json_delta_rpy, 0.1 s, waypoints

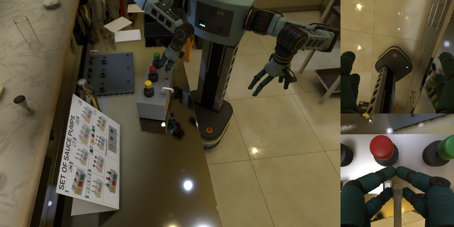R 410 -110 211, 16 -39 -91, -93 -38 -1, 0, tips 18 -9 129, 19 5 128, -19 13 130, -19 -12 131. L 423 380 337, -1 0 -100, 73 -69 0, 112, tips 19 66 131, 19 -66 131, -19 -66 131, -19 66 131. Base. Camera 1162 379 1000, -52 -31 -80, -51 86 0

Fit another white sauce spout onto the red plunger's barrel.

{"right": {"position": {"x": -0.3, "y": 0.9, "z": -3.1}, "rotation": {"roll": 0.4, "pitch": 0.0, "yaw": 0.0}, "thumb": {"thumb_x": 0.0, "thumb_y": 0.7, "thumb_z": -0.2}, "index": {"index_x": 0.0, "index_y": -1.6, "index_z": -0.7}, "middle": {"middle_x": 0.0, "middle_y": -9.7, "middle_z": -3.8}, "ring": {"ring_x": 0.0, "ring_y": 10.2, "ring_z": -3.8}}, "left": {"position": {"x": -0.3, "y": -0.1, "z": 0.1}}, "base": {"forward": 0.0, "left": -0.2, "turn_left": 0.0}}
